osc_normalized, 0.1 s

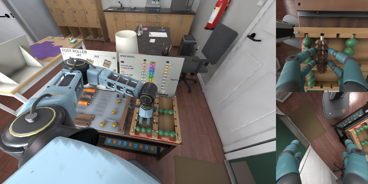R 316 -301 315, 0 0 -100, 16 99 0, 112, tips 19 -66 131, 19 66 131, -19 66 131, -19 -66 131. L 353 149 84, -1 0 -100, 91 41 0, 28, tips 19 22 130, 19 -23 131, -19 -23 131, -19 22 131. Base. Head 33 49. Camera 118 42 603, 55 36 -75, 55 -84 0

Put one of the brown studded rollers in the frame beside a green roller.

[0.000, 0.000, 0.000, 0.000, 0.000, 0.000, -1.00, 0.000, 0.000, 0.000, 0.000, 0.000, 0.000, 0.000, 0.000, 0.000, 0.000, 0.000, 0.000, 0.000, 0.000, 0.000, 0.000, 0.000, 0.000, 0.77, 0.000, 0.000, 0.000, 0.006, 0.009, -0.008, 0.006, 0.000, 0.003, 0.006, -0.007, -0.002, 0.000, 0.000, 0.000, 0.000, 0.000]
